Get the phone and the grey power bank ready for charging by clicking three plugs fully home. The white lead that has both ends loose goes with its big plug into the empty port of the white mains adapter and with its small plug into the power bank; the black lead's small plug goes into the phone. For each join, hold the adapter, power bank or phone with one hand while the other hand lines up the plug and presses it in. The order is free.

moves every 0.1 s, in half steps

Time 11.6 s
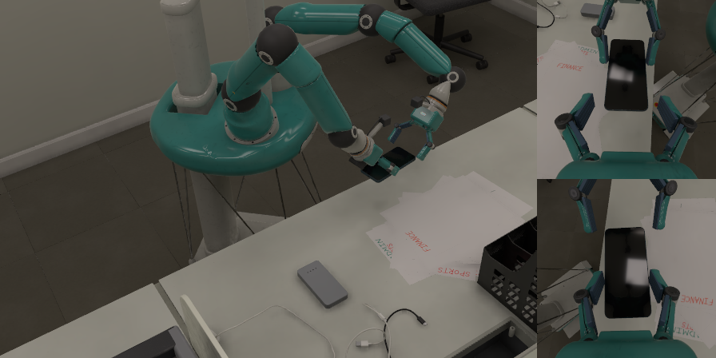C540 R556786599551577539560500420071e490678580 L571786611440565454439500579096e557721683

L485510490
L491506495
hold
hold
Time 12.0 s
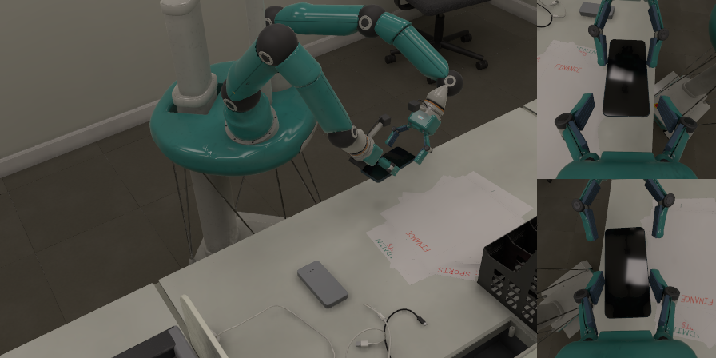C540 R556786599551577539560500420071e490678580 L570787610440565454439500579096e557722683

L499496502500500500464
hold
hold
hold
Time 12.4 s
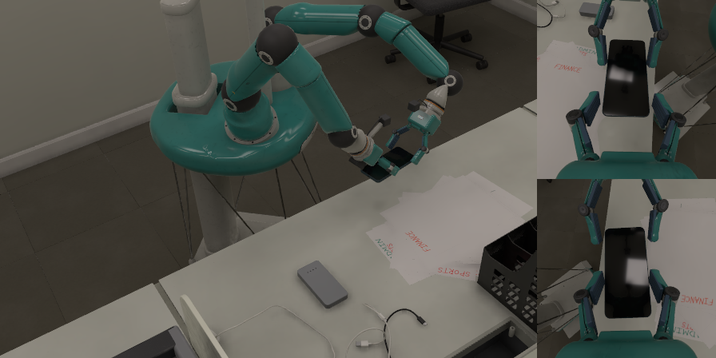C540 R556786599551577539560500420071e490678580 L570787610439565454439500579075e557722683

hold
hold
hold
hold
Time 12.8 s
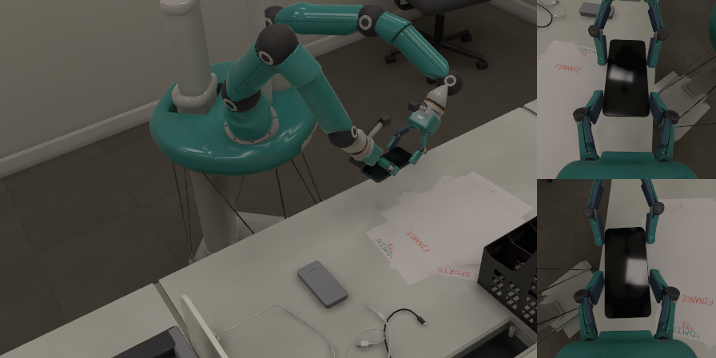C540 R556786599551577539560500420071e490678580 L570787610440565454439500579071e557722683

hold
hold
R497496500500500500525
hold
hold
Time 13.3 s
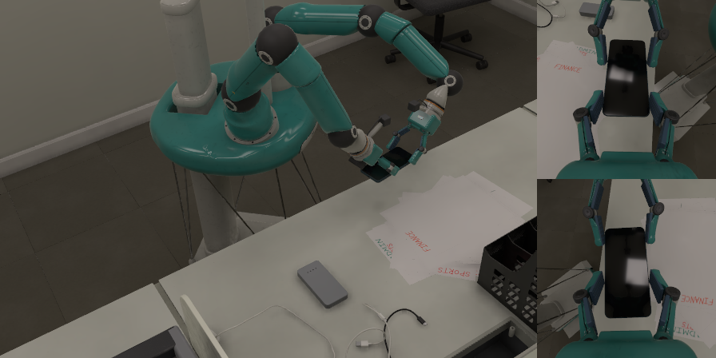C540 R556786599551577539560500420076e490678580 L570787610440565454439500579071e557722683

hold
hold
hold
hold
hold
